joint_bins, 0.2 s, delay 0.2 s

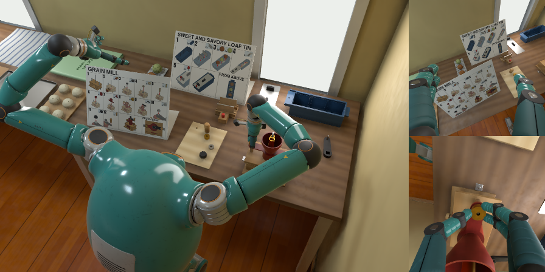R joints 103 62 -84 103 -81 80 -142, 477 -168 137, 0 1 -100, 91 40 1, 16, tips 0 -16 145, 12 15 146, -12 17 146. L joints 95 131 -30 122 -62 76 -74, 341 365 512, 79 -7 -61, -22 -96 -18, 126, tips 0 75 145, 12 -74 147, -12 -74 147. Torso joints 462. Base. Camera -409 -516 1338, 53 35 -77, 51 -86 -4

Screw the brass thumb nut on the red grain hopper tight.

129 127 127 129 127 128 188 1 128 130 126 128 126 127 128 126 127 128 128 128 128 128 128 128 255 128 128 128 128 128 128 128 128 128 128 128 128 128
